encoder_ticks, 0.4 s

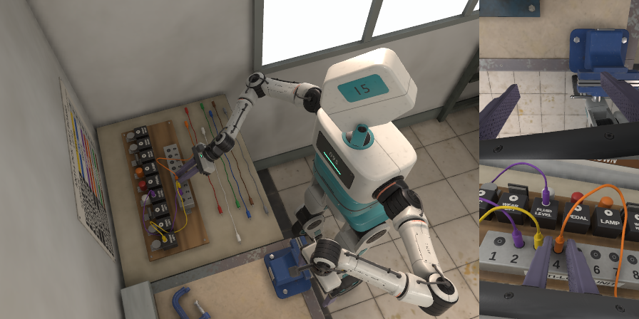R joints 38 62 -54 108 18 -54 66, 605 -362 70, 80 -12 -59, -15 -99 0, 22. L joints 125 61 -102 108 112 -103 48, 399 300 281, 0 0 -100, 0 -100 0, 128. Torso joints 399. Base. Camera 742 540 1576, -22 -48 -85, -89 45 -2
2482,2755,1431,3278,2251,1431,2799,22,3469,2742,891,3276,3321,878,2591,128,399,0,0,2048

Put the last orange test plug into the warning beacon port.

2505,2795,1448,3342,2309,1388,2774,21,3469,2742,891,3276,3321,878,2591,128,399,0,0,2048
